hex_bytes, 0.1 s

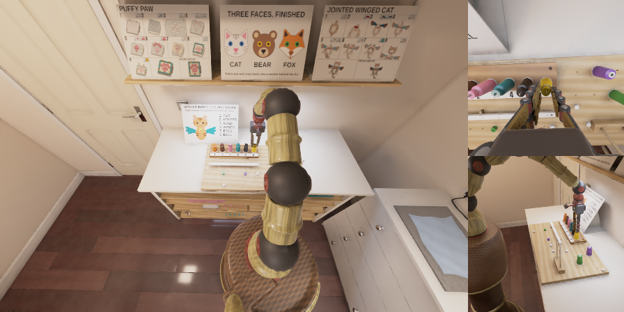R 147 816 732, 0 100 -1, 100 0 -2, 23. Base. Camera 1812, 0 80 60, 100 0 0

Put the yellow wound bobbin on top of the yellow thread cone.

800800800800800800CA3800800800
